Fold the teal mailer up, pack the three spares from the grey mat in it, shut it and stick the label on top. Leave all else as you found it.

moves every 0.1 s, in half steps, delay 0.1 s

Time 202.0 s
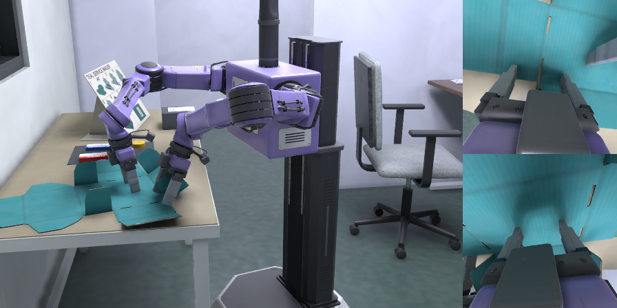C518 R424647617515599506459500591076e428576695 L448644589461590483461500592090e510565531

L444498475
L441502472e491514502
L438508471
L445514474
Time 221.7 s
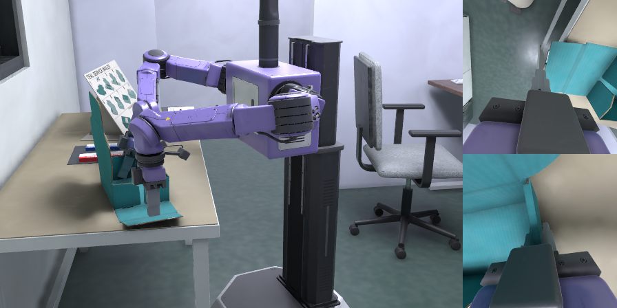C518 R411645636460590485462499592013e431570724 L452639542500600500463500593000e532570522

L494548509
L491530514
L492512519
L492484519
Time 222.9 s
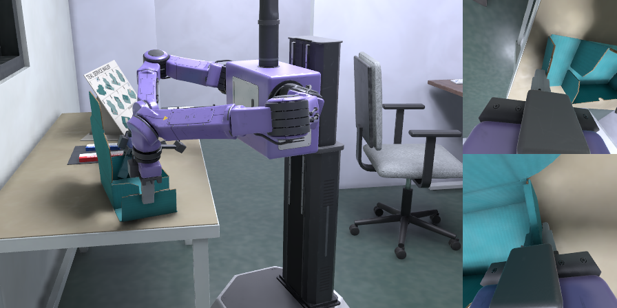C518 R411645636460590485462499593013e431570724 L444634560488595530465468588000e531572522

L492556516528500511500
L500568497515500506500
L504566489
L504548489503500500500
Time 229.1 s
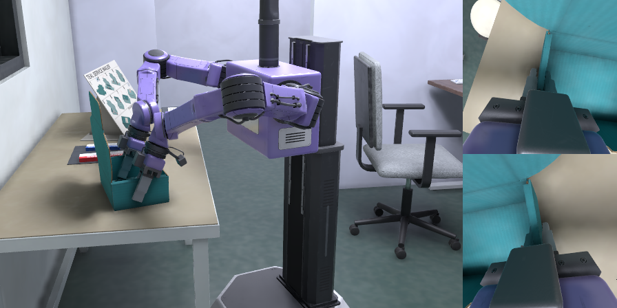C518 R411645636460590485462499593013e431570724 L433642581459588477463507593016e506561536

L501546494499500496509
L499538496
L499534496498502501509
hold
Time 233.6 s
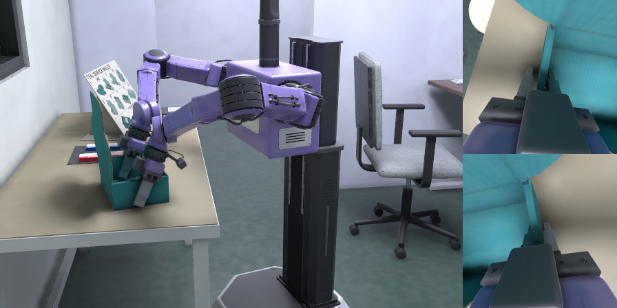C518 R411645637459590485462499593032e431569724 L433645582463590480463506593032e505562536

L497482500e521504484
R501486502 L507454502e521484492
R504480502 L515422506500502503500e530466493
R506476501 L522396506e541454492
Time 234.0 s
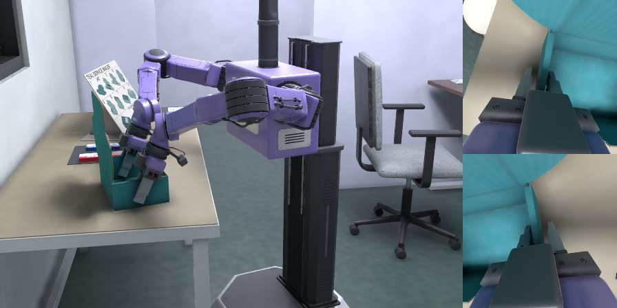C518 R411643637458589483462500593032e431569726 L433640582459589483463500593032e509563533

R507474502 L528390497500508497500
R507474502 L534398475503534490500
R504474502 L539412448506562481500
R506474501 L544430422509584478500e615546446
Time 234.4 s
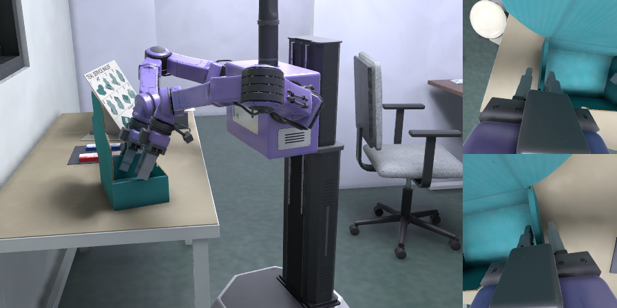C518 R412638637458589483462500593032e432567727 L438623580459591488472501596032e517556531

R506474501 L546446405510592480500
R507474502e503496508 L546456398514596485500
R505474504e504492509 L546460395516596491500
R505474504e505492506 L548460397519598496500
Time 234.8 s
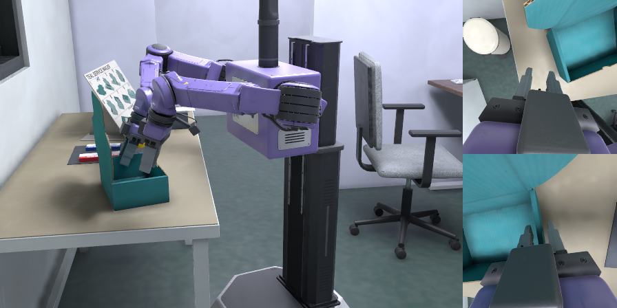C518 R413634637458589483462500593032e433565728 L445613565469595512524496597032e536564522

R505474504e505488504 L546462398520594500500
R505474504e505490506 L540468413518580504500
R504474505 L529474436516560505500
R502476509 L517486462511536504500
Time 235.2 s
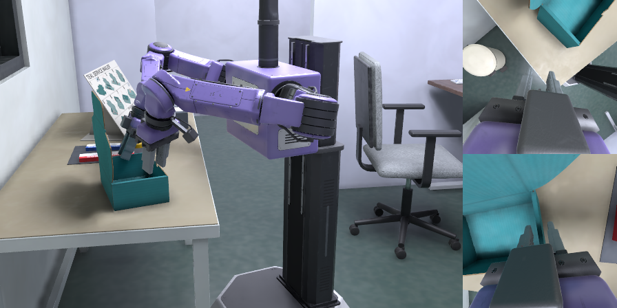C518 R414629638458589483462500593032e434563729 L453607549481592534568487572032e545569520

R501474512 L507492482
R502476513
R501478514 L502500499
R499480516
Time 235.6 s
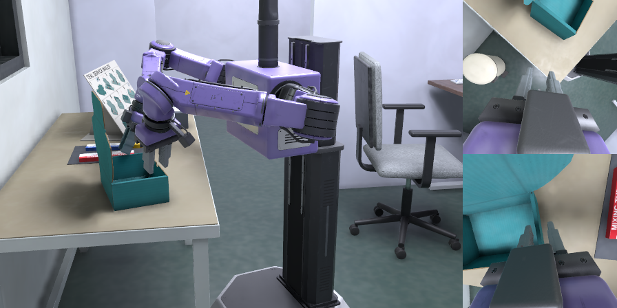C518 R414625640458589483462500593032e435561732 L454606545484590540576485563032e545570520

R497482520
R496484521 L500500500
R494486525
R494490525
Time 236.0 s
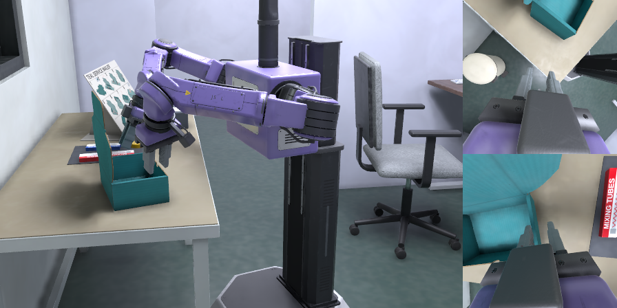C518 R414622643458589483462500593032e437561735 L454606545484590540576485564032e545570520

R492492526500500500540
R492494526500500500540
R490496527500500500523
R490498527
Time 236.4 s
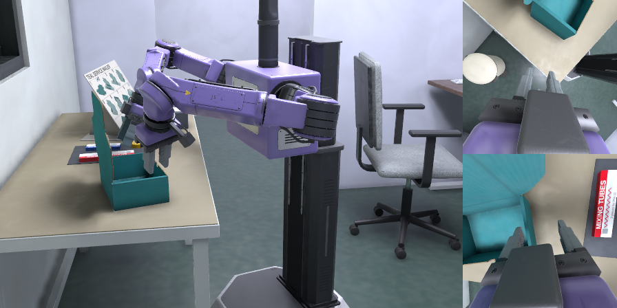C518 R412620647458589483462500593076e439561740 L454606545484590540576485564032e545570520

R490498527
R489500526503496500500e510516523
R489500526510486500500
R491500524522460499500
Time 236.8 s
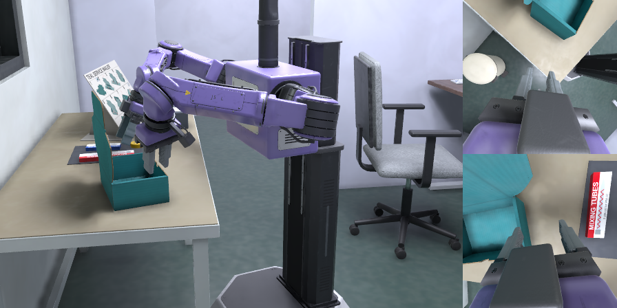C518 R411620652458589483461500592076e441563744 L454606545484590540576485564032e545570520

R489498526533434498500
R490500527540416497500
R492500526540412497500e501510504
R493500518529436496500e497510500
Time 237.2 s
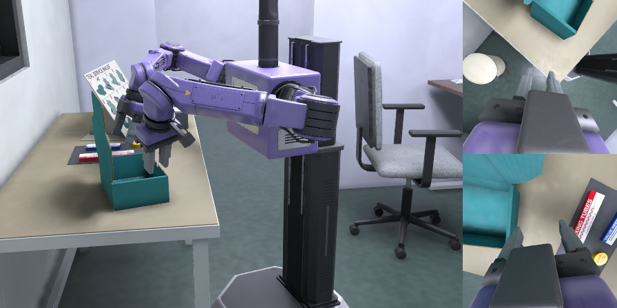C518 R409620656465593486431485571076e442564747 L454606545484591540576485564032e545570520

R497500510516464498500
hold
hold
hold
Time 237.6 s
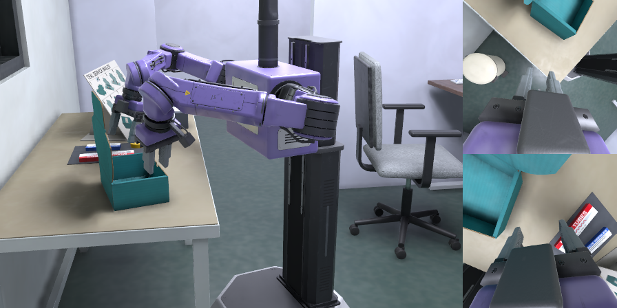C518 R409620658470594488417480552076e442566747 L454606545484591540576485564032e545570520

hold
hold
hold
R503498500 L501498502
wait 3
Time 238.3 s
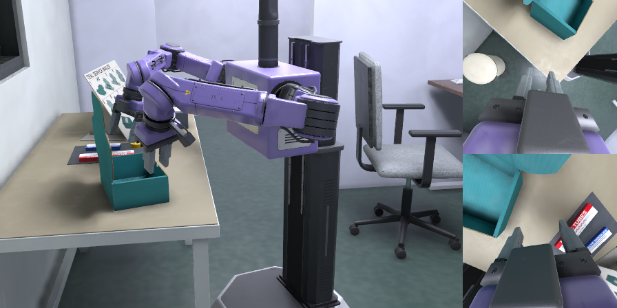C518 R409620658469594488417480552076e442566747 L454606546484591539576485564032e545570520

hold
R496500508513468498500
R493500518524436495500
R490500523531412492500
R489500526531404492500e497512500
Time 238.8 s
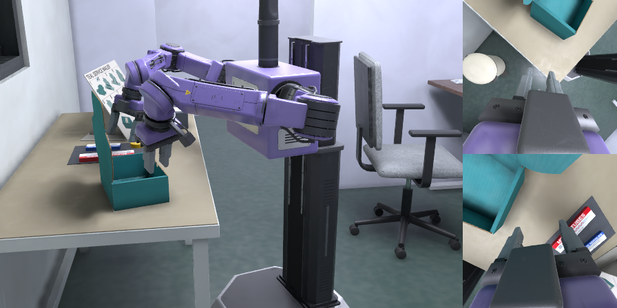C518 R408620660474596489408478532076e442566747 L454606546484591540576485564032e545570520

R489500526530400490500e495512496
R489500526526398488500e495514496
R486500525523398488500e494512495
R486500525520398487500e494512495
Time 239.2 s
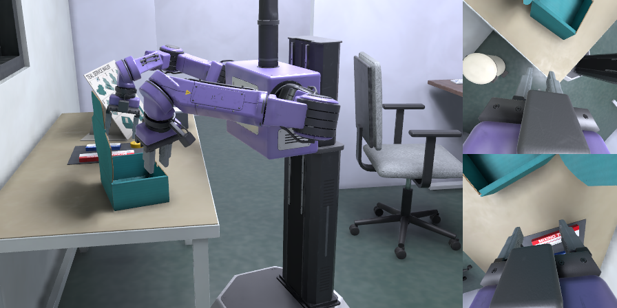C518 R407620664485599494405484473076e441568747 L454606546484591540576485564032e545570520

R486500525518398487500e492514493
R485500524516400485500
R485502524512410486500
R485502524507426490500
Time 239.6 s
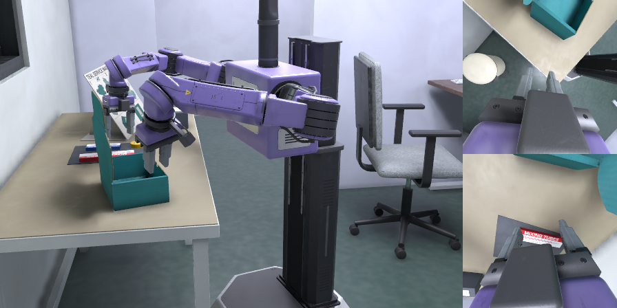C518 R404620668496600498436496423076e440570745 L454606546484591539576485564032e545570520

R485502524502444493500
R484502525500458497500
R485502524502464499500
R484502522500468500500
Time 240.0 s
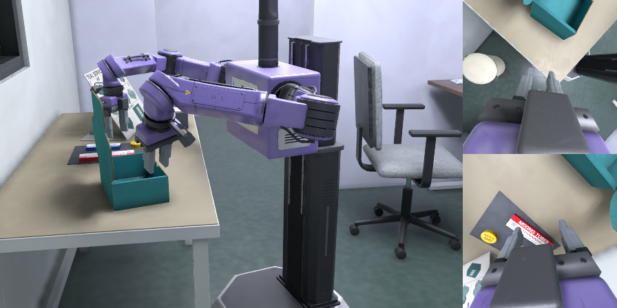C518 R402620672500600500465500406076e440571746 L454606546484591539576485564032e545570520

R484502522501468502500
R481502522500470500500
R482502523500470500500
R481502522500468500500
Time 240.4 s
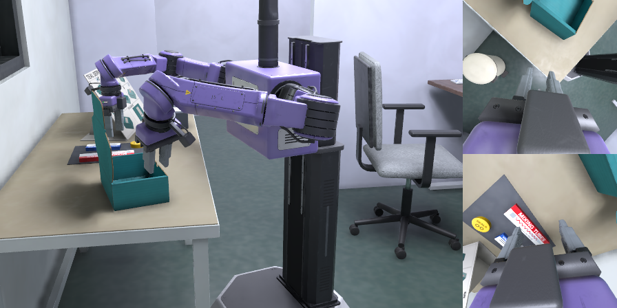C518 R399620675500600500481500402076e441572748 L454606546484590540576485564032e545570520

R483502520500468500500
R483502520500468500500
R481502522500470500500
R481502522500470500500e504516509
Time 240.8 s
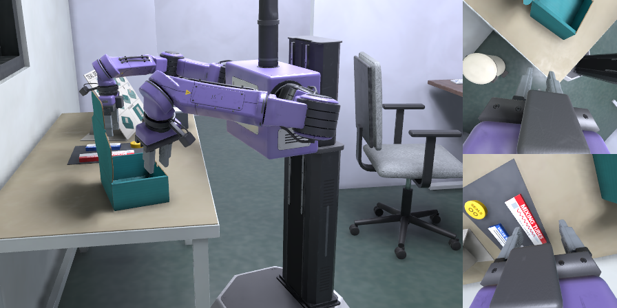C518 R396621679501600500501500400076e442574749 L454606546484591540576485564032e545570520

R481504522500468500500
R483504520500470500500
R481504522500478500500
R483506520
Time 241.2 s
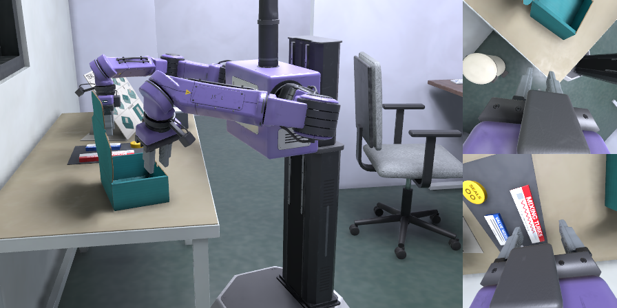C518 R393621683501600500519500402076e442576750 L454606546484591540576485564032e545570520

R483506520
R483508520
R483508520
R483512518
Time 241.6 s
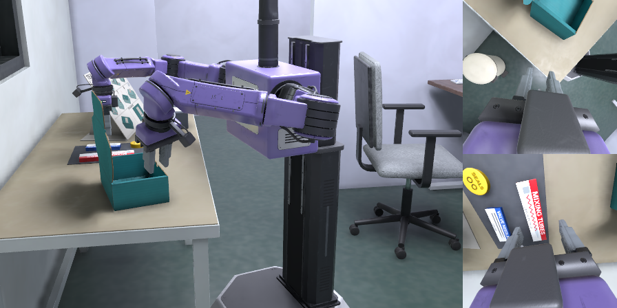C518 R390622686501600500522500402076e443576751 L454606546484591540576485564032e545570520

R485514516
R488518514
R492518509
R496516505
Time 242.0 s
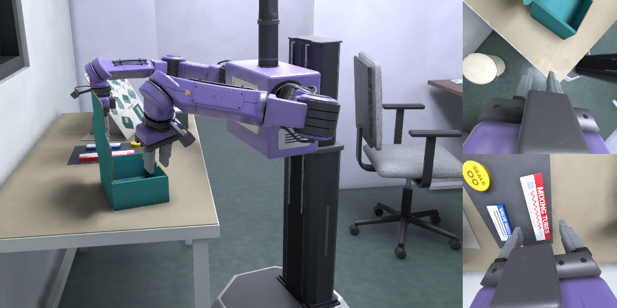C518 R388625689501600500522500402076e443577751 L454606546484591540576485564032e545570520

R498510501
hold
hold
hold
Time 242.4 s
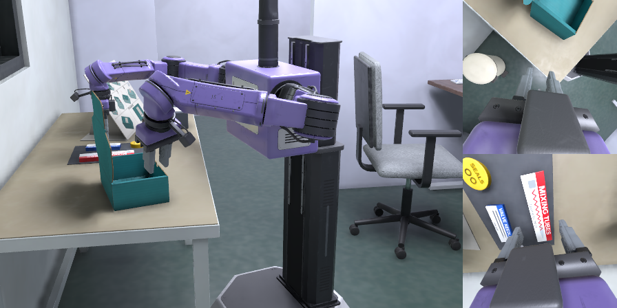C518 R387627689501600500522500402076e443578751 L454606546484591540576485564032e545570520

R499530498500500503500
R498562497
R499588498
R499594498
R499580498
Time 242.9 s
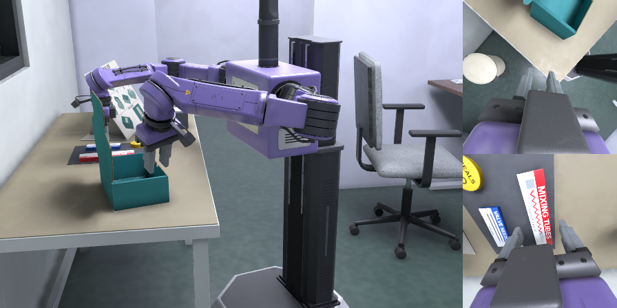C518 R387637689500600500522500402076e443581751 L454606546484591539576485564032e545570520

R500560500
R500534500e499514498
R500516500500502500469e500510500
Re500506500
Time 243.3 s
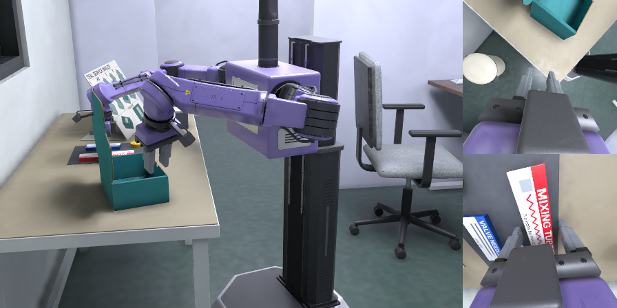C518 R387646689500600500522500402076e443583751 L454606546484591539576485564032e545570520

hold
hold
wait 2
R500454500
R503408498
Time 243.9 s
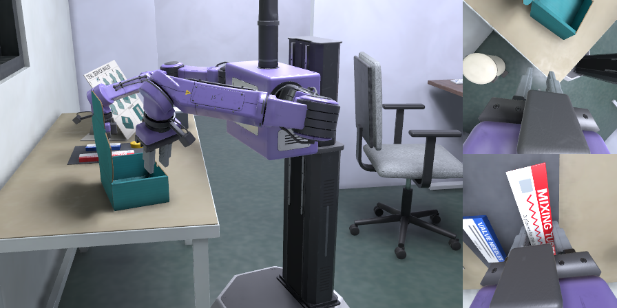C518 R387647689500600500521500402049e443583751 L454606546484591539576485564032e545570520

R512374489498508501500
R524374475500520500500e496466495 L502500499
R544400449500544500500e491466484
R562430423502570499500e484468475
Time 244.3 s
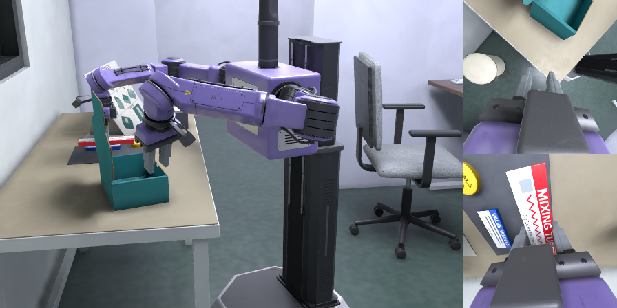C518 R388630687499600499517500401049e443578751 L454606546484591540576485564032e545570520

R577460402502586499500 L500502500499500498500
R581474392499594498500
R578484387499596498500
R571492382499598498500
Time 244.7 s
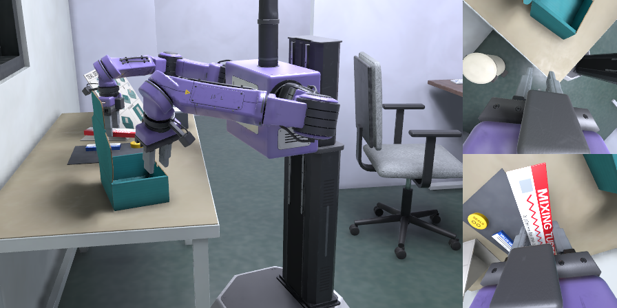C518 R401620670499600500467500406049e439571744 L454606546485591539576485564032e545570520

R563496378500598500500e467456412
R559500376500596500500e470458403
R557500372498586501500e475460396
R555500374497574500500e481462392
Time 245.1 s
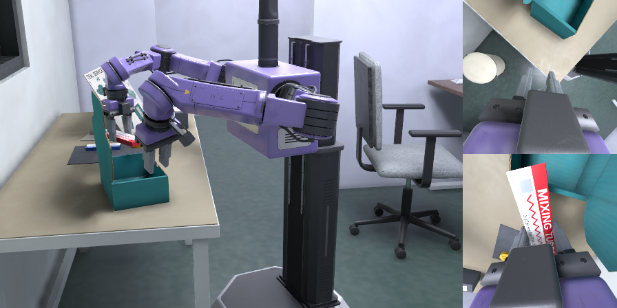C518 R411620650499600501422500438049e433563728 L454606546485591539576485564032e545570520

R554500372497548500500e486470388
R554500372e491480384
R554504372e496488381
R552508376498502501500e502494383
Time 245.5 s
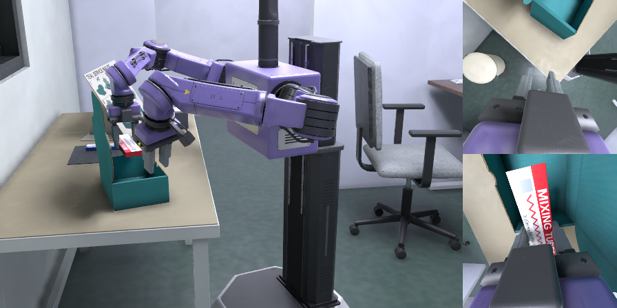C518 R420620628500600501408500461049e431559708 L454606546485591539576485564032e545570520

R540514397e505504404
R526518425
R513516458
hold
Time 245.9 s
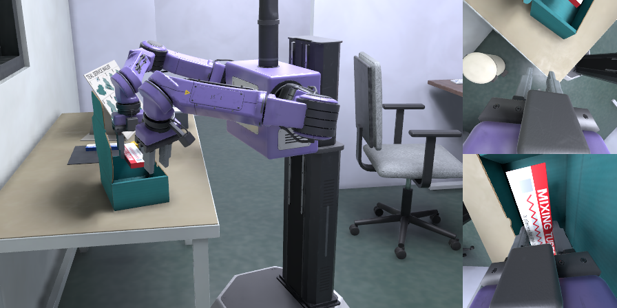C518 R426622613499600501408500462049e432559696 L454606545485591539576485564032e545570520

hold
hold
hold
R500532500500500497500
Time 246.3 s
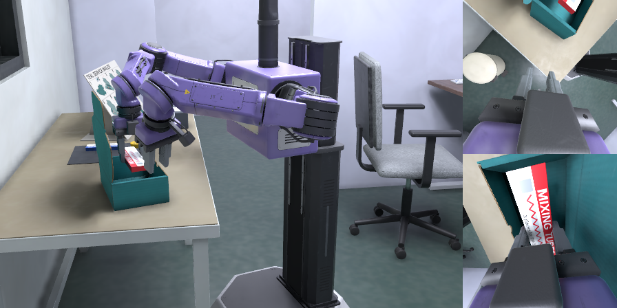C518 R427623611499600500408499461049e432560694 L454606546485591539576485564032e545570520

R502566499
R502596499e488550491
R500600500e488556494
R500586500
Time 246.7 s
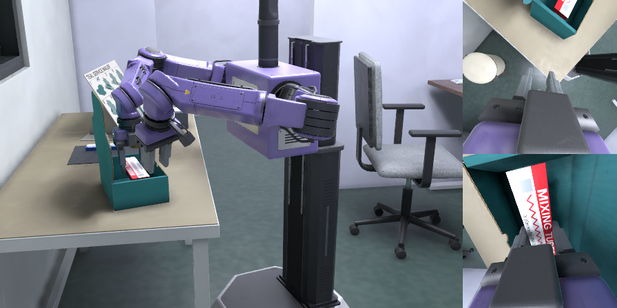C518 R427636610501600501408501462049e430566693 L454606546485591539576485564032e545570520

R500566500
R500544500
R500530500
R501518502
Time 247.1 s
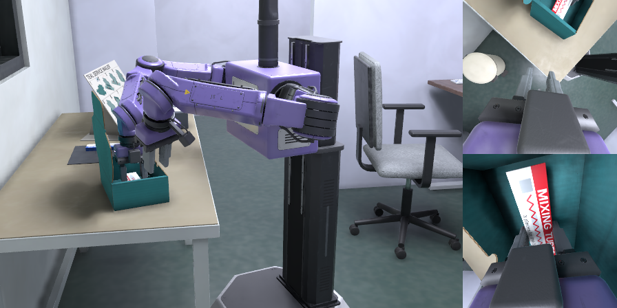C518 R427645610500600500408500462049e430571692 L454606546485591539576485564032e545570520

R500508500500500500512
hold
hold
hold
